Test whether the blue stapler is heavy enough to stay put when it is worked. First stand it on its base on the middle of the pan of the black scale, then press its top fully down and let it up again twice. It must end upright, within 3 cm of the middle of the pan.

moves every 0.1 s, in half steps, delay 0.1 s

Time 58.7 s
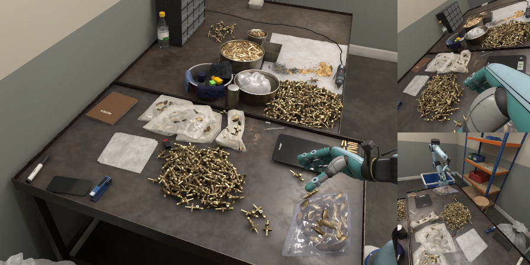C541 R581683419418557498512520597114t518487647i525624648m505625649r485625645l467623622e731632363

hold
Rm500498500
Ri497500500m500477498r500488501l500497501
Ri495500500m500448482r500451492l502474508
Ri494500499m502436454r502430465l507437495
Rm503454449r503441437l509429462
Rm502481465r502473445l506454446
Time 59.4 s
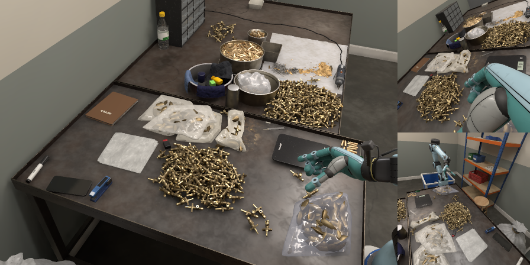C541 R581684419418557498512520597092t518487647i520622649m505571629r485574634l469591630e731632363

Rm501496486r501495471l501487458
Rm500499493l500500484
Ri499501500m500500494r501501498l500502493
R487500504500498498500t500503501i499498500m500500496
R466500512499496492500t500507501i500494500
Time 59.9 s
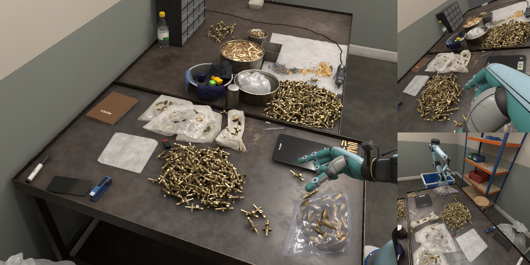C541 R581684419418557498512520597081t518487647i518619649m507552590r488547580l474545574e731632363

R434502524498490486500t500510501i500491500l501500499
R403502536497484479500t500511500i500490499
R381506545497480475500t500510500i500490500
R370506550497478475500t500510500i500490500
R368510553497476477500t500511500i500490500
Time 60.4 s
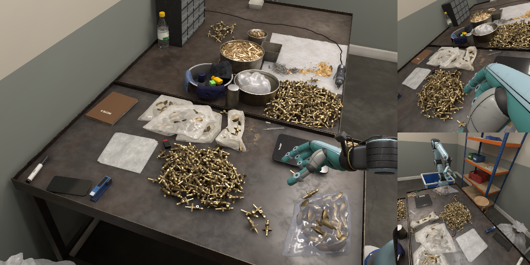C541 R567684424425566491506521598060t518501648i518606649m507552589r489548579l475546571e711619364

R366512555495472479500t500511500i500490500
R363514559494470481500t500510500i500490500
R359516560494468485500t500510500i500495500
R357518562496466487500t500510500i500495500
R357522562495464489500t500504499i500493499m500500499r500500499l500500499
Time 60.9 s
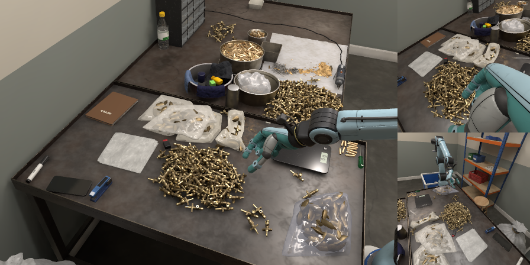C541 R539687435441576474490525596037t518517648i518591649m507552588r489548579l475546571e673606376

R357524562495462493500t500498500i500499500m500501500r499500500l500500499
R359526562496462497500t499500500i500499500m500500501l500500499
R359528560496462499500t500504500i500496500m500500501
R359528560497462504500t501518497i502483497m500500497r500500497l500500498
R359532560497460506500t500501500i499500500m500500499r501500500l500500501
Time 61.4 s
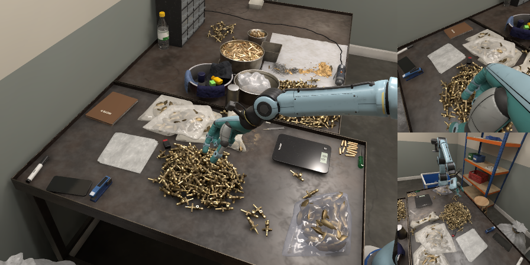C541 R509693448455579457466529589030t518522648i518587649m507552589r488548579l475546570e638608394

R359534558499460510500t500497501i499506501m500500501r500500501
R361536558500462514500m500500502
R361536556502462518500
R362540555501464520500
R362544553503464523500
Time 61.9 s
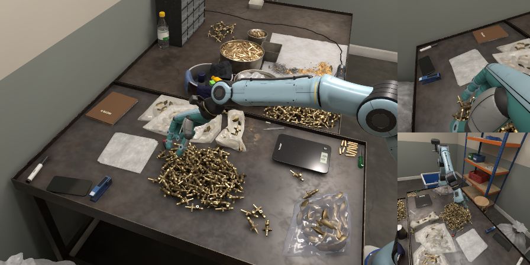C541 R480700461466576445440527575028t518524648i518587650m507552588r488548579l474546571e609622414

R365548549505466527500
R365552545508468529500
R368556539510470532500
R369562531512472534500
R376568520511476536500
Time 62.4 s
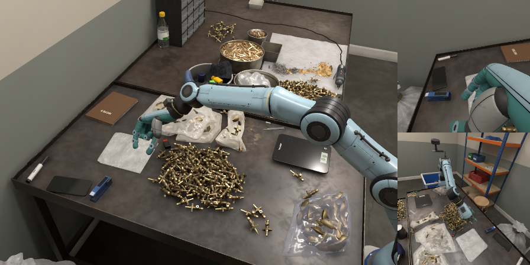C541 R451711472468574440419512557029t518524648i518587650m507552588r488548579l474546571e585647432

R395568504512480534500
R416562491510486530500
R442550480509490523500
R464536479506494517500
R482520484
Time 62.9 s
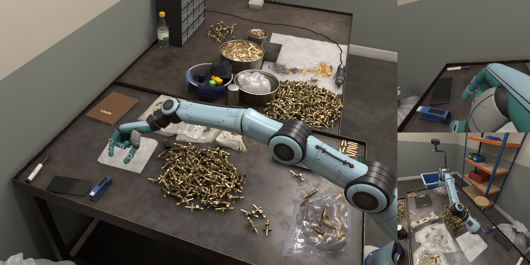C541 R430725473462572441411489544029t518524648i518587650m507552588r488548579l474546571e571673439

hold
R497500496502500502500
R500498498
hold
Rt500503500i500498500
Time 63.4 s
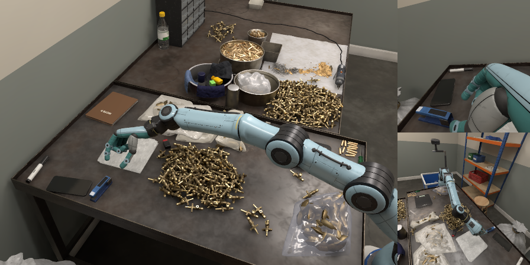C541 R427727472460571442411485543029t518524648i518587650m507552588r488548579l474546571e570676438

R495502491
R489506478t500510498i501491498m500500499r500500499l501500499
R479514461t500503500i500497500m499500500r501500500l501500500
R473522448t500505499i500495499m500500499r500500499l501500499
R467528441t500497501i499502501m500500501r500500501l500500501
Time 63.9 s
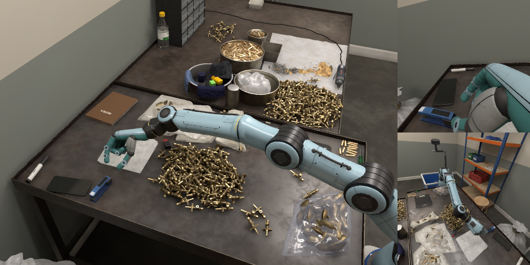C541 R426728468460571442411484543018t518531647i519581649m507552588r488548578l475546571e569676437

R466532439t500498500i500501500r499500500l500500501
R469534444t500498500i500501500m500500501l500500501
R472532450
R479528459l500500499
R484522472r501500500
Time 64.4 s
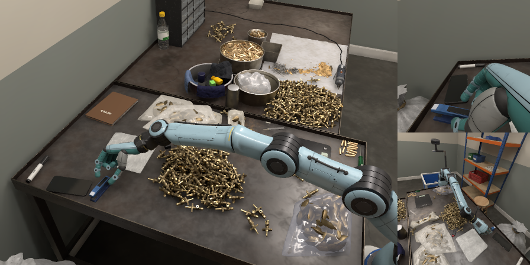C541 R419735457460571442411485543021t518529648i518583649m507552588r488548579l475546572e565679431

R490514483
hold
hold
hold
Ri500501500
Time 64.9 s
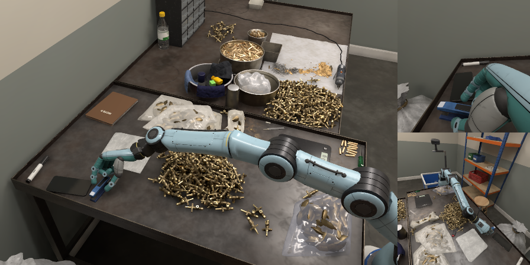C541 R417738453460571442411484543021t518529648i518583649m507552588r489548579l474546571e563681429

Rt500503500i500497500
Rt500504500
hold
Rt500503500i500496500
Rt499503500i499496500
R500500500
Rt500503500i500496500
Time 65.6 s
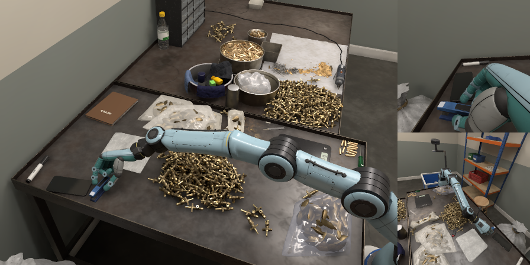C541 R417738453460571442411484543013t518534648i518578649m507552588r489548579l474546571e563680429

Rt500503500i500496500
Rt500503500i500496500
Rt500503500i500495500
Rt500503500i500495500
Rt500501500i500498500
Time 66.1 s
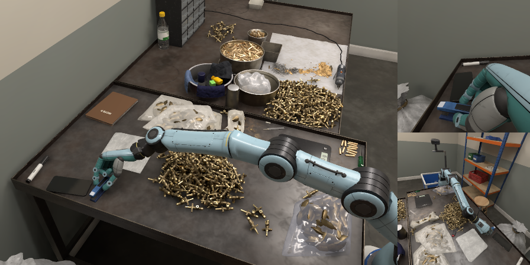C541 R417738453460571442411484543007t518538648i518573649m507552588r489548579l474546571e563681429

Rt501506498i501493497m500500498r500500498l501500499
Rt501513496i502487495m500500496r500500496l501500497
Rt502515495i503486495
Rt501516495i502486495m500500496r500500496l501501497
Rm500500496r499500497l501501497
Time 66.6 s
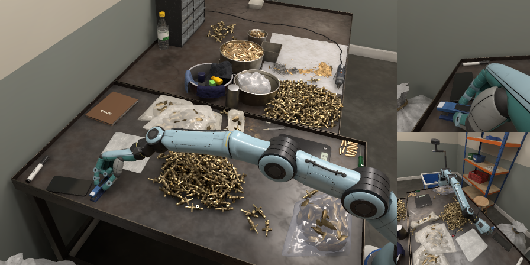C541 R417738453460571442411484543005t518539647i519571649m508552585r489548575l475546568e563681429

Rm500500496r499500497
Rm500500496r500500497l500500497
hold
Rt502515496m500500496r500501497l500500497
hold
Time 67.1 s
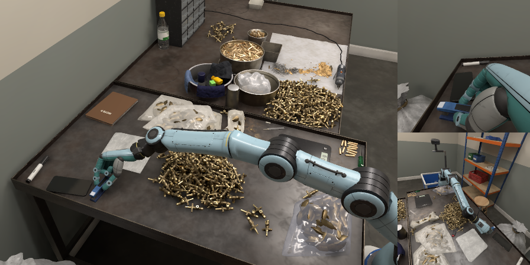C541 R417738453460571442411484543005t518539647i519571649m508552580r489548571l475547564e563681429

R502492500m500500497r500501497l500501498
R504474501m500501497r500501498
R514450504
R533420508t502515495m500501499r499502499l500501499
R558404516500502500500
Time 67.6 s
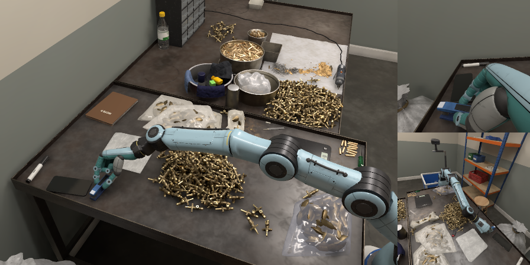C541 R417735453460571442411485543005t518539648i519571649m508553575r489549568l474548561e564678429

R584406521500506500500
R601420527500510500500
R617438531500514500500
R625450532500514500500
R629460533500516498500
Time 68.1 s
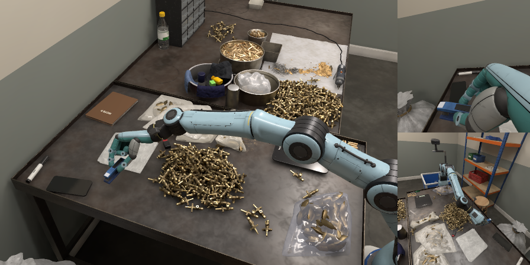C541 R434717457456570444414484548005t518539647i519571649m508553575r488551567l474549561e579657427

R631468533500518498500
R633476534500518498500
R635480534500520498500
R635486534500520498500
R635488534500522498500
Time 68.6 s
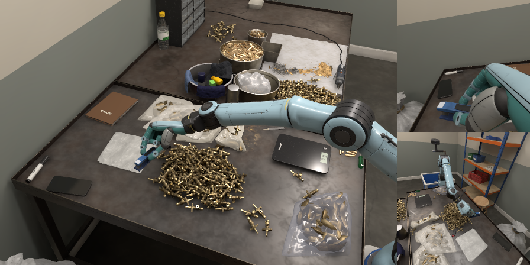C541 R462710465449570451421484559005t518539647i519571649m508553575r488551567l474549561e602640421

R635492534500522498500
R635492534500522498500
R634494536500522498500
R635496534500524498500
R635498534500524498500
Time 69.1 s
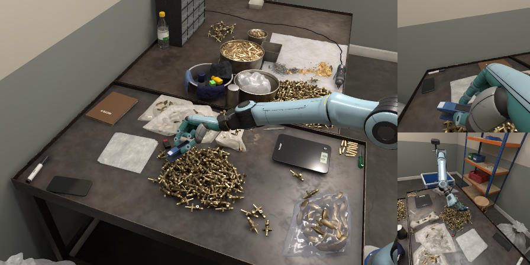C541 R490708472441570460432484572005t518539647i519571649m508553575r488551567l474549561e623630413

R635500534500524498500
R633502534500524498500
R633502534500524498500
R633504536500524498500
R634504536500522498500
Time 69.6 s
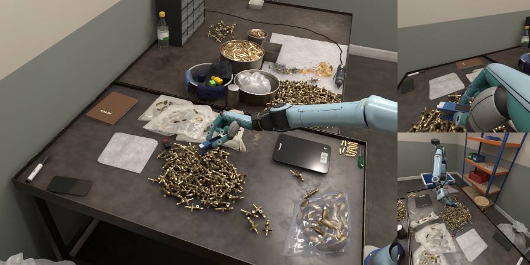C541 R519708479435570471446484583005t518539647i519571649m508553575r488551567l474549561e642627402

R634508536500522500500
R633508534500522500500
R633510534500522498500
R633510536498520498500
R633512536500518498500
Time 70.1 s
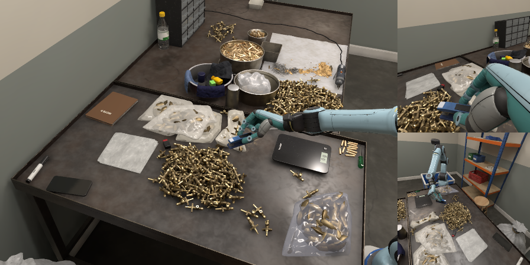C541 R547709487431570483461484591005t518539647i519571649m508553575r488551567l474549561e655626391

R633516536500518498500
R631520535500516498500
R631522535500516498500
R630528537500512500500
R629536535500510500500
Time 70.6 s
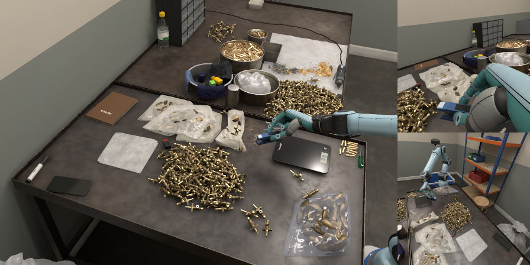C541 R575713494430570491473484595005t518539647i519571649m508553575r488551567l474549561e661627383

R624548536
R613556533
R591566526
R568568519
R541562511
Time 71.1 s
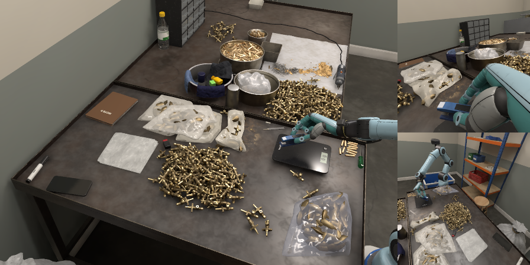C541 R600723501429570495477484596005t518539647i519571649m508553575r488551567l474549561e662630386

R519548507
R508528503
hold
hold
Rt503515495i502487496r500501499l500501500
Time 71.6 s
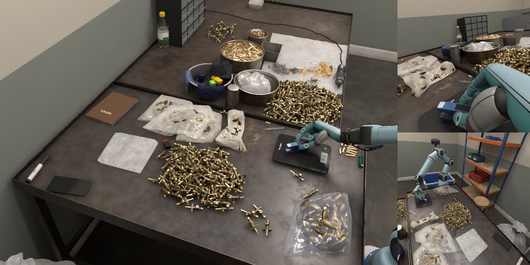C541 R606732502429570495477484596005t518539647i519571649m508553575r488551567l474549561e662634391

hold
hold
R500502500
R500508500
R500512500
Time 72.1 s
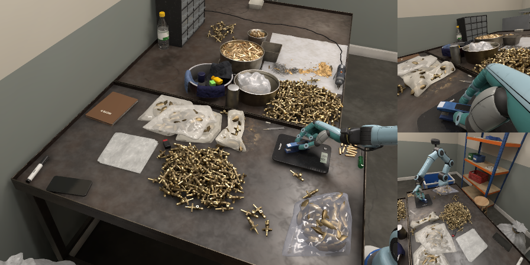C541 R606732502429570495477484596005t518540647i519571649m508553575r488551566l473550560e662634391

R500514500
R500514500
R500514500
R500498500
hold
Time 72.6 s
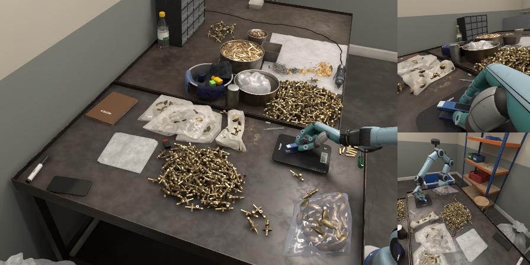C541 R606734503429570495477484596005t520540647i519571649m508553575r488551566l473550560e661635392

hold
hold
hold
Rt500513496i502485495
Rt500507498i501492498
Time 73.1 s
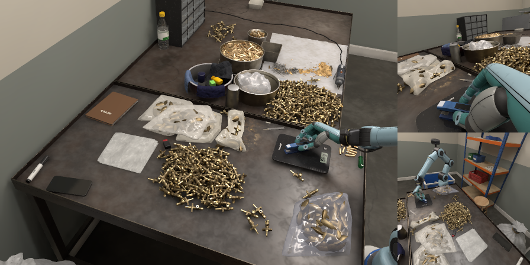C541 R606734503429570495477484596005t519540647i518572649m508553575r488551566l473550560e661635392

R500498498t501500500i500500501
R500496498t501500500i500501500
Rt500499500
R500496500i500500499
R500496500t500499500i500501500
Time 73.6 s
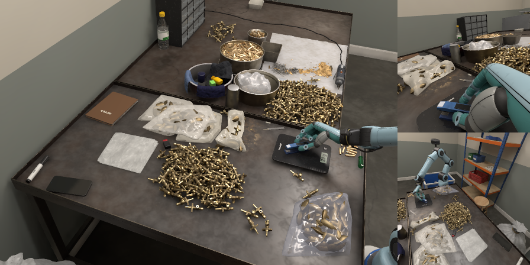C541 R606733502429570495477484596007t519539647i518574650m508553575r488551566l473550560e662635392

R500492500t500495500i499505500m500500501r500500501
R500486500t500491500i500508500m500501504r500499502l500500503
R500478500501500496500t499493500m500500506r500497507l500498504
R498470500505502493500i500503500m500498509r500498504l501497507
R498464500510504487500m500499505r500498507l501498504
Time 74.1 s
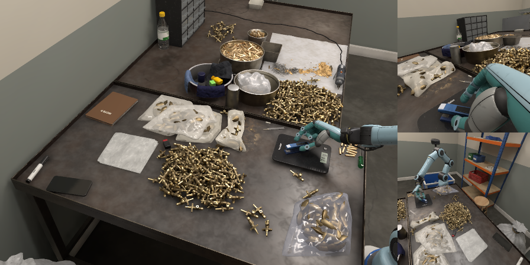C541 R606731502430571495477484596019t519531647i518581649m508554578r488550569l473550563e662634391

R496466497512504483500r500499506
R498472498513504481500t500500501m499500503l501500502
R498476498512504483500m499500503
R498482498510502487500r500500501l500500502
R498490498505502493500m500500502r500500501l500500502
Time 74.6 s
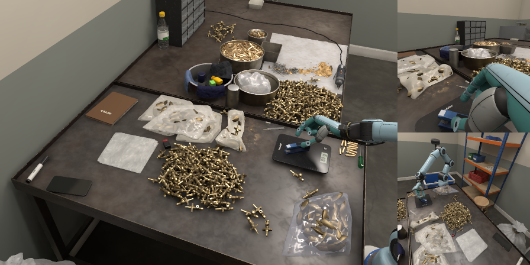C541 R606725502438578502477479595020t518530648i518582649m507552586r488548578l474547568e662631382

Rm500500502
Rm500500502
R500500500l501499501
hold
Ri500501500
Rt518508500i499513501m500499505r500500501
Rt547529490i501542496m498511536r499500520l500499505
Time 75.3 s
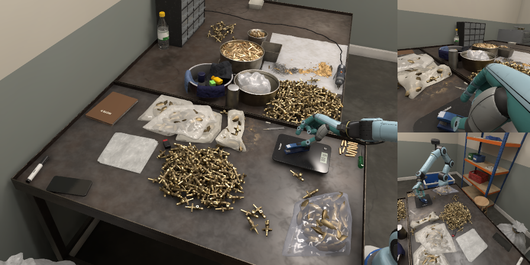C541 R605724502440580505477478595019t518530648i518582650m507552588r488548579l475546571e662631380

Rt559552472i506566483m497561561r495532557l496509534
Rt541567454i512567471m495614537r490594554l485549552
Rt501568447i511545472m500612498r492616517l473589529
Rt484544466i508521482r496589480l481584498
Rt490519484i503503497m502520485r501528486l493541487
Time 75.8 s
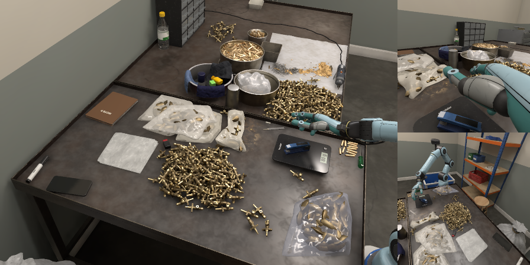C541 R605724502440580504477478595040t583603604i528662624m503657642r479633641l458593625e662631380

Rt498501500i497486513m500499500r501504497l500512492
Rt499482511i489452531m499457520r501469518l501494504
Rt487466517i490416530m500398507r504419512l507459514
Rt473452510i495409514m502390464r507392471l518417494
Rt461448495i499442501m503427444r507421440l519422461
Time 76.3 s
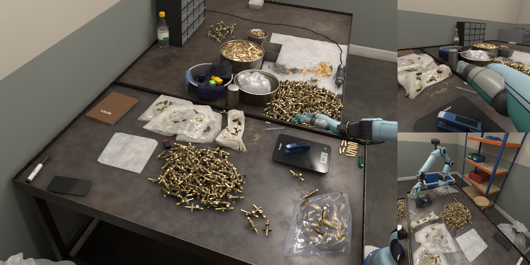C541 R605724502440580504477478595000t565605602i521621649m504625649r481627642l454624618e662631380

Rm502476459r504468449l506455452
Rt485482495m501496487l506490467
Rt495495497r500499492l504500489
R498500500t497497498i500494498m500500495r500500495l501500495
R485502492l501500498
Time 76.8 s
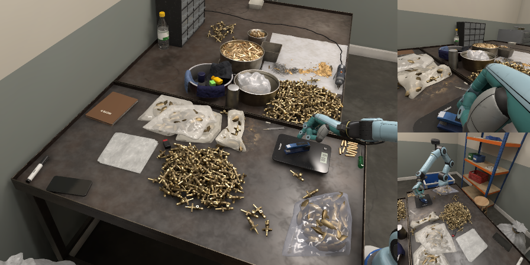C541 R605724502440580505477478595000t528555597i520563650m507552593r488547582l473546573e662631380

R470508484t498499499
R466518481i500499500
R472530486i500499500
R483534492
R493534495
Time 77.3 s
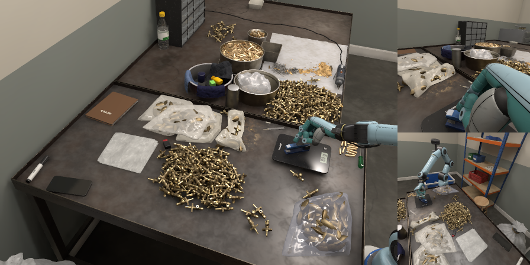C541 R600727500440580504477478595000t525553595i520558648m507552589r488548579l474546571e662632379

R497534496
R499534496
R499536496
R501536496i500501500
R501532496
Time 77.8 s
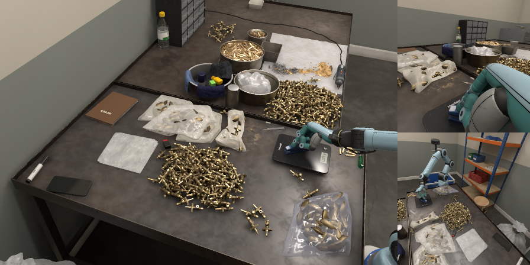C541 R599732499440580505478477595000t525553595i521556648m507552589r488548579l474546571e662636380

hold
hold
R501518496i499503501
R500506498
R500494500i498503501
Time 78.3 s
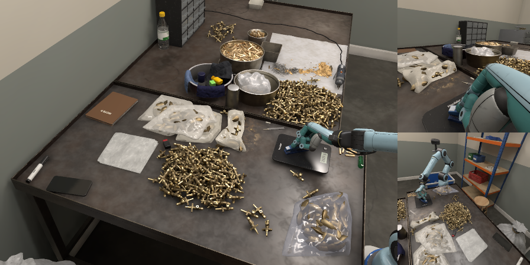C541 R599732499439579506478476595000t525552595i521556648m507552589r488548579l474546571e662637380

R500484502
R500484500
R500486500
R500492500i500499500
R500504500
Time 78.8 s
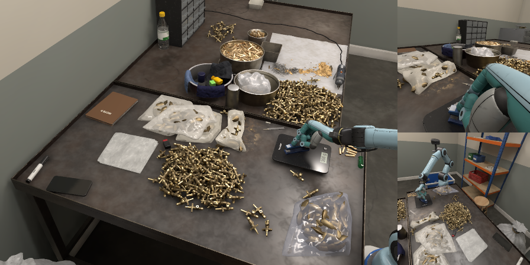C541 R599729499440580505478478595000t525553595i520559649m507552589r488548579l474546571e662634379

R500522498
R500532498
R499536496i500499500
R499540496
R501534496
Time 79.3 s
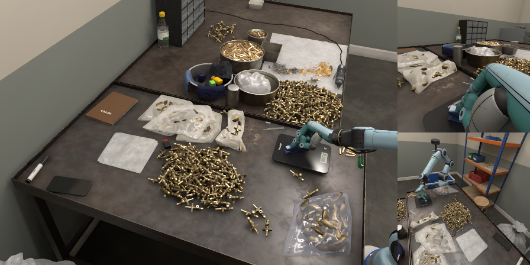C541 R599731499440580505477477595000t525553595i521557648m507552589r488548579l474546571e662636380

Ri500501500
Ri499502501
hold
Ri499503501
hold
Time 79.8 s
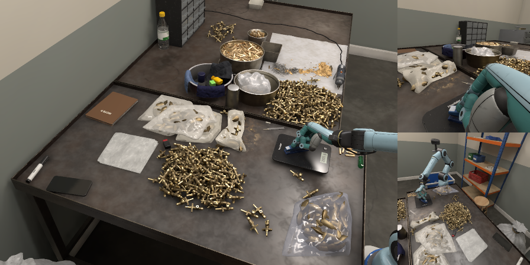C541 R599732499439579506478476594000t525553595i521556648m507552589r488548579l474546571e662637380

R501526496
R500514498i499502501
R500502500i498502501
R500490502
R504476501
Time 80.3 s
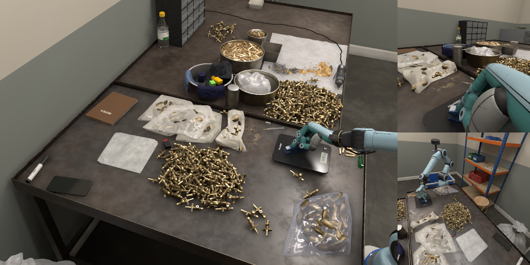C541 R599731499440579505478477595000t525553595i521556648m507552589r488548579l474546571e662636380

R506456497
R518432488i499500500
R533406478i500498500
R551400466
R566402458i500499500
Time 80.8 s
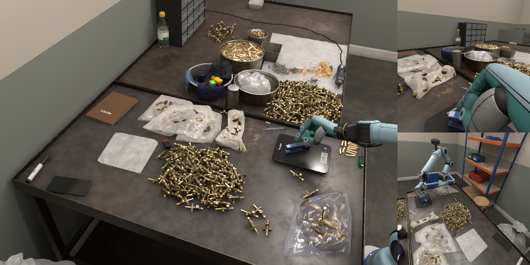C541 R602721498440580505478478595000t525553595i520558649m507552589r488548579l474546571e663630375

R573414453
R573426453
R562442458
R549458468
R533476478
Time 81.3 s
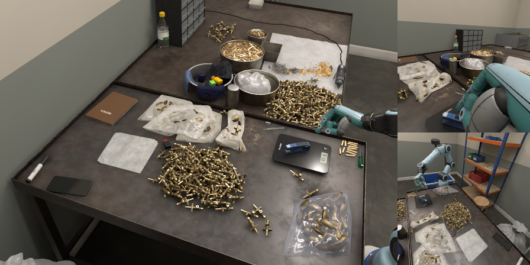C541 R616703489440580505478477595000t525553595i520557648m507552589r488548579l474546571e663624358

hold
R507496495
hold
hold
hold
